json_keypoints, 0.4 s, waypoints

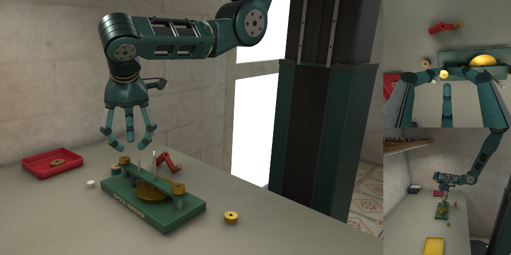R 420 -99 112, -4 -7 -100, 37 93 -8, 34, tips 0 -25 152, 22 13 153, -22 13 152. Base. Camera 628 484 340, -51 -80 -31, -84 54 0
{"arm": {"points": [424.7, -90.8, 231.5, 410.2, -124.2, 114.0, 429.9, -74.1, 109.7], "thumb": [0.0, -25.3, 152.4], "index": [22.0, 12.7, 152.5], "middle": [-21.8, 12.6, 152.4]}, "base": [0.0, 0.0, 0.000]}

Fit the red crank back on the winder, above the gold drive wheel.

{"arm": {"points": [357.1, -24.0, 200.7, 345.1, -99.0, 103.9, 351.7, -50.5, 80.6], "thumb": [0.0, -25.4, 152.4], "index": [22.4, 12.4, 152.5], "middle": [-21.7, 13.0, 152.3]}}
